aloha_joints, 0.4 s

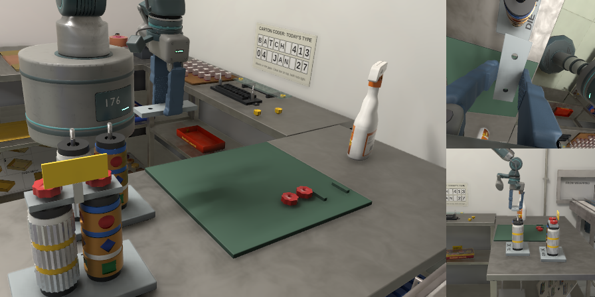R joints 24 36 95 0 54 -92, 545 -227 212, -8 4 -100, -92 38 9, 41. Torso joints 249. Camera 1083 -844 477, -48 78 -41, 83 55 7
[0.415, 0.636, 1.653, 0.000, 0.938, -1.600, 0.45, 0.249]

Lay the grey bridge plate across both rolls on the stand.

[0.587, 0.650, 1.559, -0.018, 1.018, -1.770, 0.34, 0.249]
